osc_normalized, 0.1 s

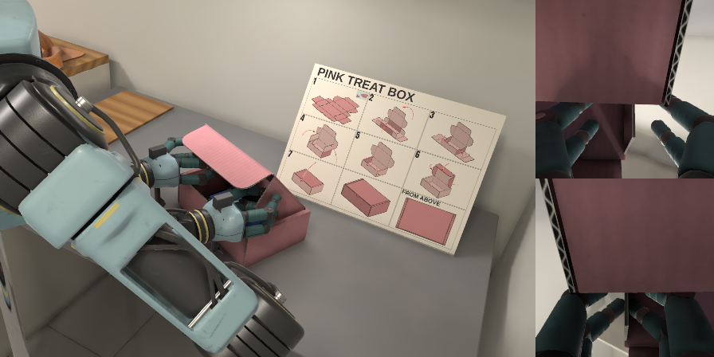R 472 -93 117, 100 -1 -1, 1 100 6, 0, tips 19 -5 131, 19 8 131, -19 8 130, -19 -6 130. L 448 113 116, 99 12 0, -12 99 -6, 60, tips 19 38 131, 19 -38 131, -19 -38 131, -19 38 131. Base. Camera -2 -638 633, 54 65 -54, 81 -58 11

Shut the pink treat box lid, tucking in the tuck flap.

[0.000, 0.000, 0.000, 0.000, 0.000, 0.000, 1.00, 0.000, 0.000, 0.000, 0.000, 0.000, 0.000, 0.000, 0.000, 0.000, 0.000, 0.000, 0.000, -0.083, 0.001, 0.000, 0.000, 0.002, 0.006, -0.07, 0.000, 0.000, 0.000, 0.000, 0.000, 0.000, 0.000, 0.000, 0.000, 0.000, 0.000, 0.000, 0.000, 0.000, 0.000]
